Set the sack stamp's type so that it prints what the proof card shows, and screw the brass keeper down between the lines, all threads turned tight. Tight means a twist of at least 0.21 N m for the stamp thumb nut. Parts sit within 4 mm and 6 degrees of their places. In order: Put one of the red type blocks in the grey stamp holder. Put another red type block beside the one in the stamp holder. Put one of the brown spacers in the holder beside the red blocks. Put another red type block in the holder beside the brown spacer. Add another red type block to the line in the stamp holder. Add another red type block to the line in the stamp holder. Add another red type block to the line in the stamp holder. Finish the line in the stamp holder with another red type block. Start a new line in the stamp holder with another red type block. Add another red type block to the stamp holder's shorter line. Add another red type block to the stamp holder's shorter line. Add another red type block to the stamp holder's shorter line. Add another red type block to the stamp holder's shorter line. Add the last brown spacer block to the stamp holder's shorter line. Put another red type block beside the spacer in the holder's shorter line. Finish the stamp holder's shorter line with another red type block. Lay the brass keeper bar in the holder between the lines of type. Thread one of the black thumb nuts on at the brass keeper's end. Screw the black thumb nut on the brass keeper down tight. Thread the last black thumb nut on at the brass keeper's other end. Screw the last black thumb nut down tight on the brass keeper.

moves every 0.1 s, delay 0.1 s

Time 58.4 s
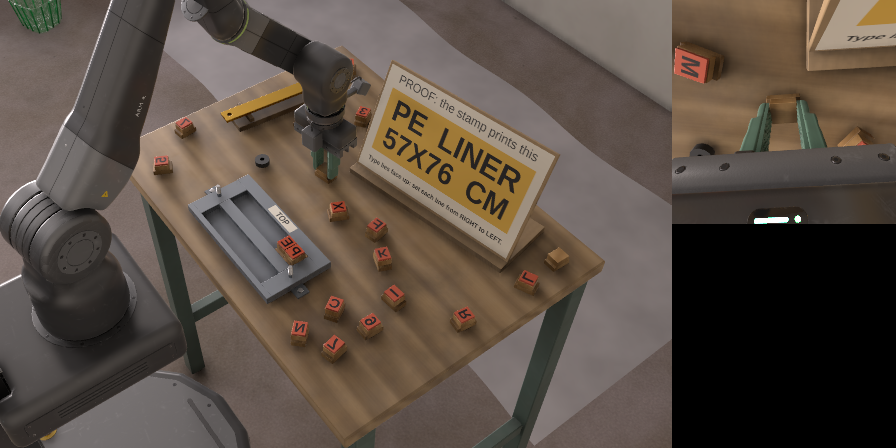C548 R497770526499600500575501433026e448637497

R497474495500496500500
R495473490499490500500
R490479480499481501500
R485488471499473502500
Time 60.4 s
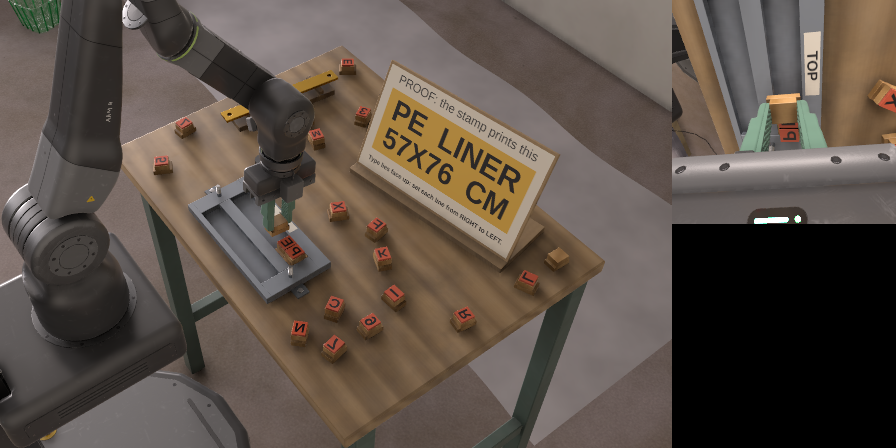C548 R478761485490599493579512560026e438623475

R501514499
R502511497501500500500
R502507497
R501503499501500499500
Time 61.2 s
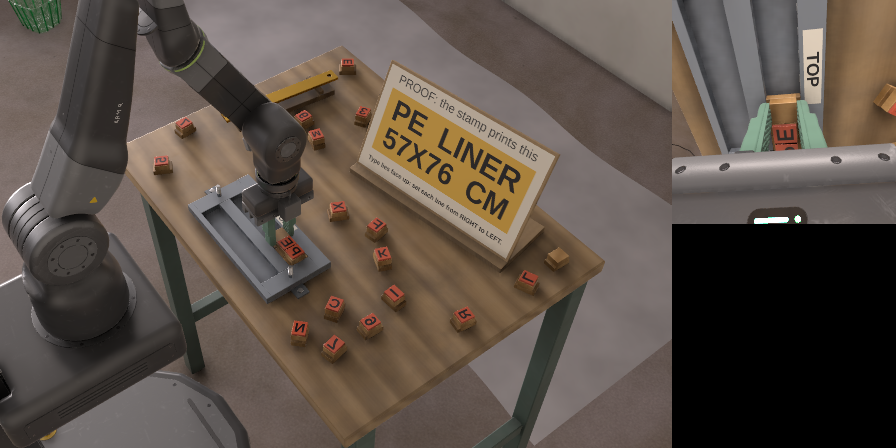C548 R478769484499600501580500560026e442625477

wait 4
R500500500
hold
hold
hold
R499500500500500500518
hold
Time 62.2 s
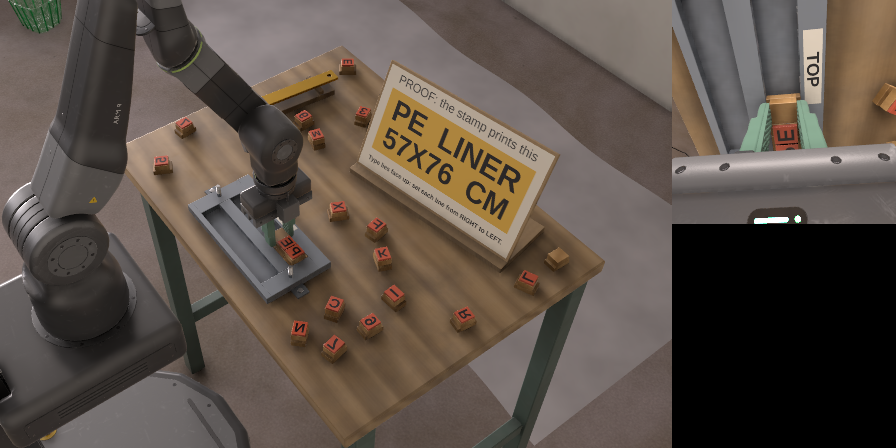C548 R478769484499600501580500560026e442625477

hold
hold
hold
hold
R500495499
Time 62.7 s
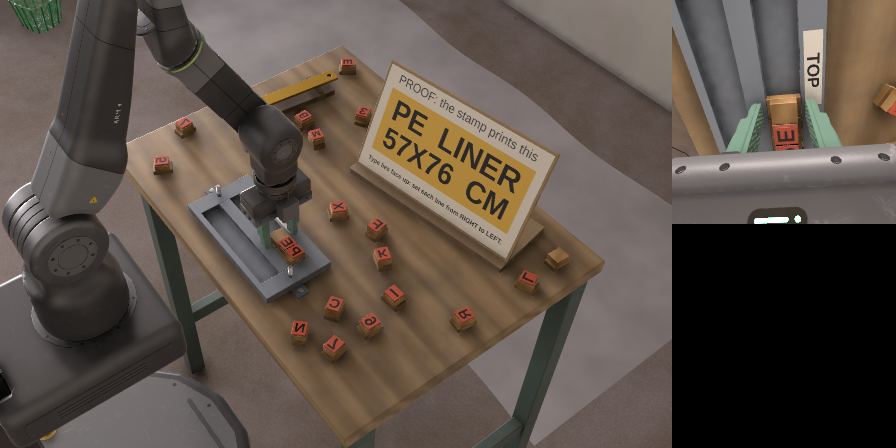C548 R478769484499600501580500560044e442625477

R501487499
R507482498500503500500
R518482496500507500500
R532487492500511500500
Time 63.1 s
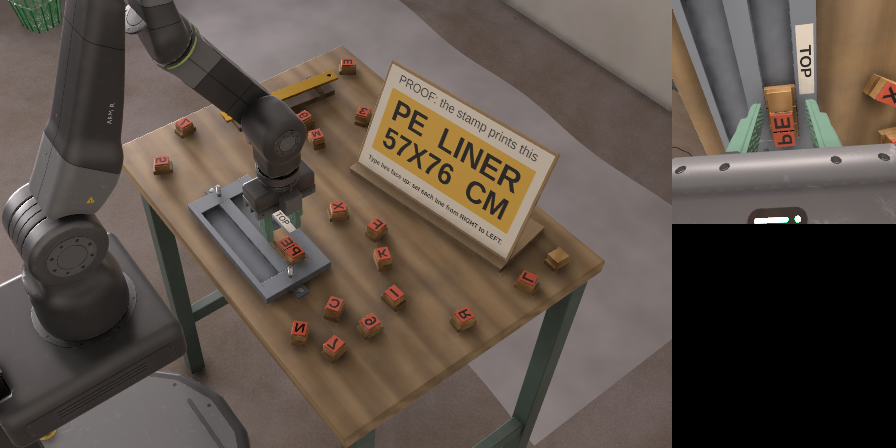C548 R482762483499600501583500556044e439623472

R545494489500515500500
R553498487499518500500
R557499486499519500500
R558500486500520500500
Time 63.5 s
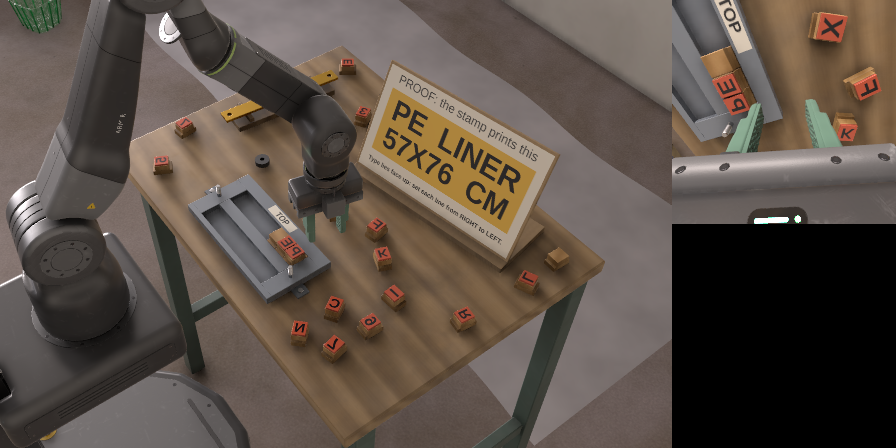C548 R505760478499600501595501532044e451628470

R558500486500520499500
R558500486499520499500
R557499486499520499500
R557499486500519500500
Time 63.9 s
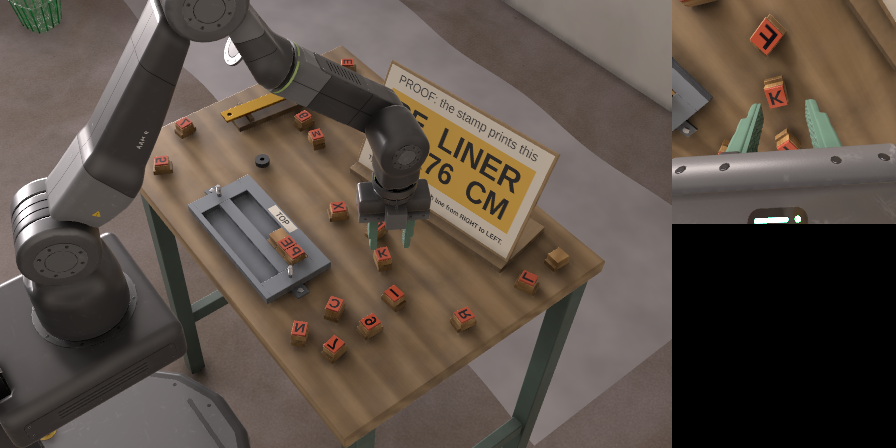C548 R532761473499600500600501502044e466637468

R557499486500519500500
R558500486500520499500
R558500486499520499500
R555499487499519499500
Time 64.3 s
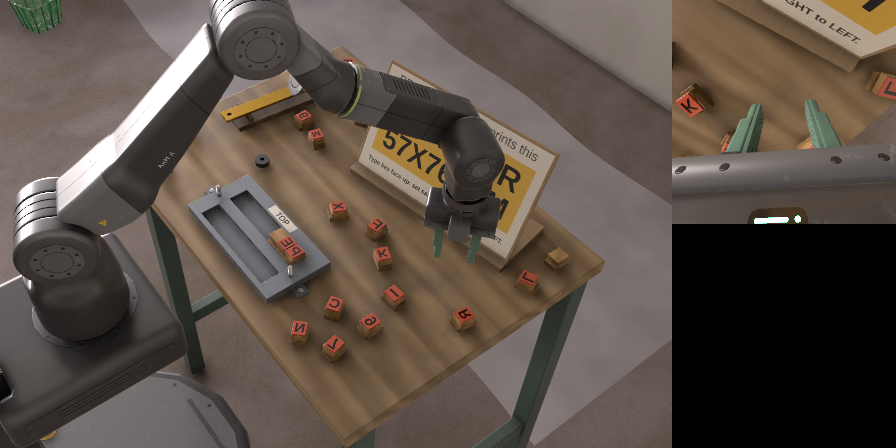C548 R558761467499600500596501471044e481650465

R551499488500517499500
R543499490500515499500
R535501492500512499500
R524503495500508499500
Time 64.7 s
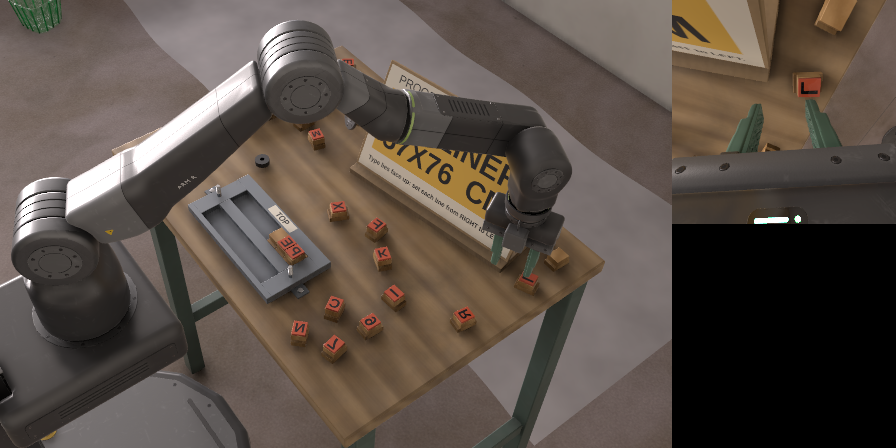C548 R578761462499600500586501450044e493665463

R513506497500505499500
R505504499
hold
hold
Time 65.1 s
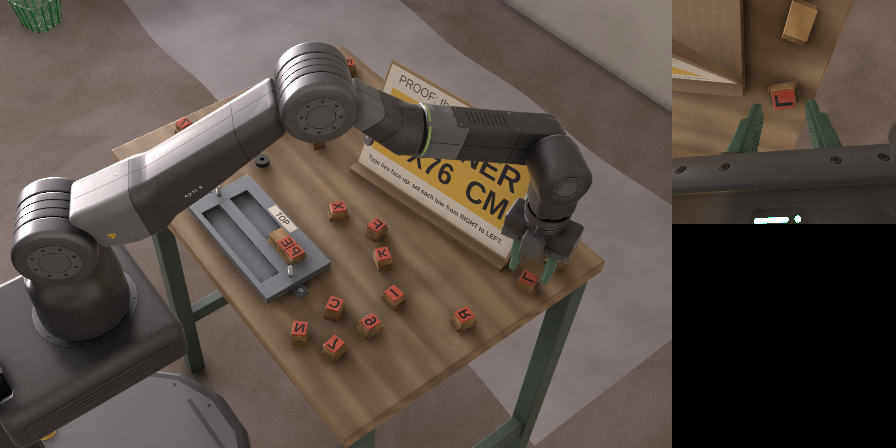C548 R582763461500600500584500446044e496670463

hold
hold
hold
R498498501
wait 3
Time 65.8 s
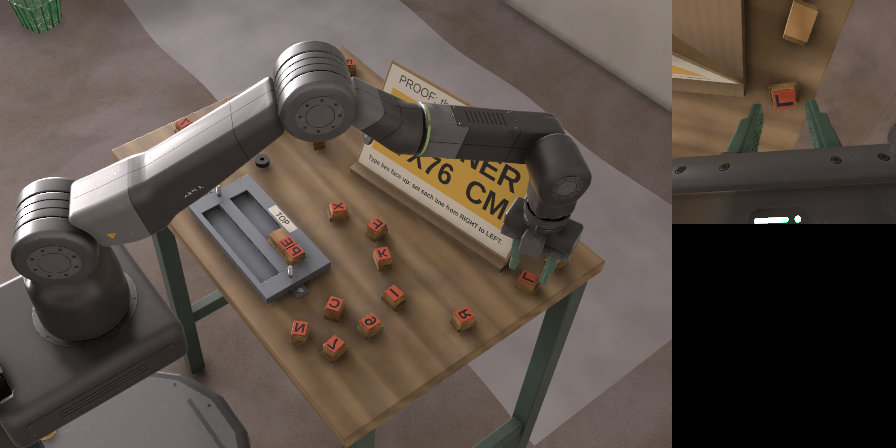C548 R582763462500600500584500446044e496669463

R500505501502499499500
R501510502504497498500
R500513502504497499500
R499512502503498499500
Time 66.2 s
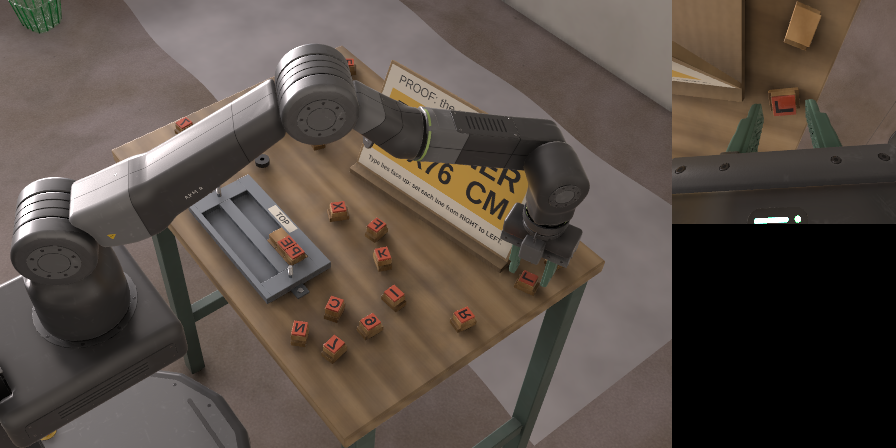C548 R582767462501600505586502449044e496671462

R499509500
R499505500
R499502500
hold
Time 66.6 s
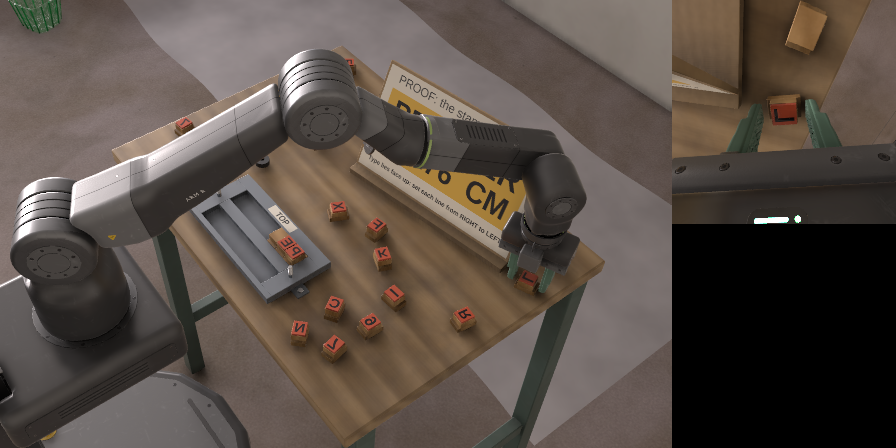C548 R582770462501600506586502449044e497672462

R499499500500500500469
hold
hold
hold
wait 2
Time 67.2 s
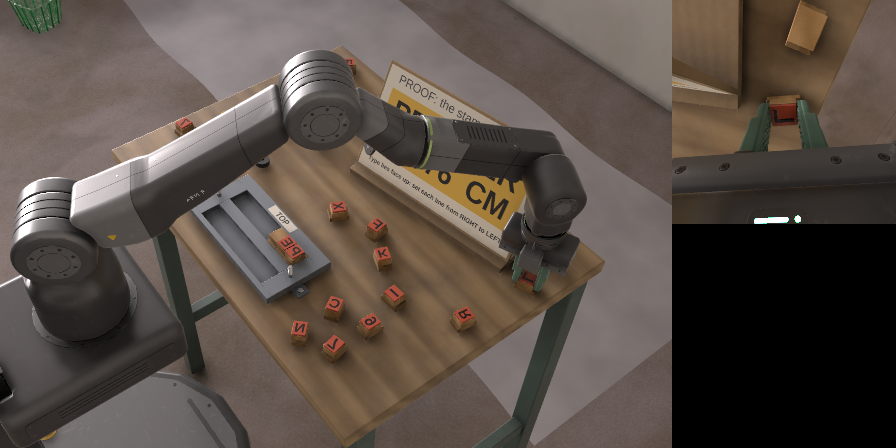C548 R582770462501600506586502449026e497672462

hold
hold
R499488500
R497476501
R489471503500497500500
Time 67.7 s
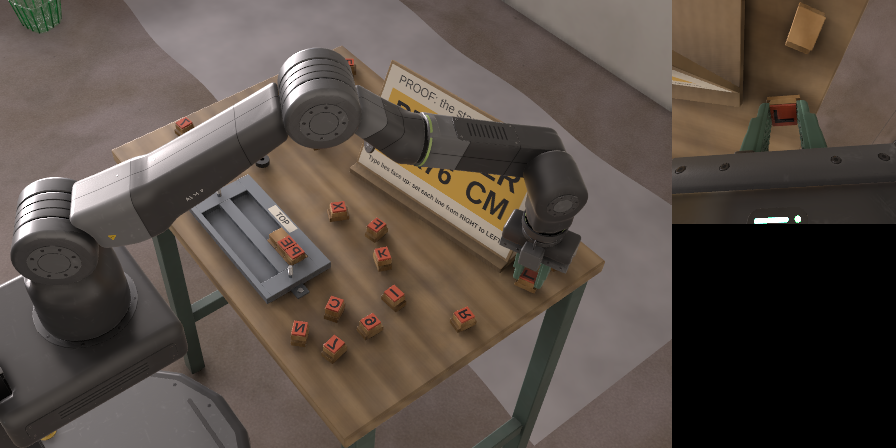C548 R582765462501600506586502449026e496670462

R479472506499494500500
R463480510499489501500
R449489514499484502500
R441496516499482502500
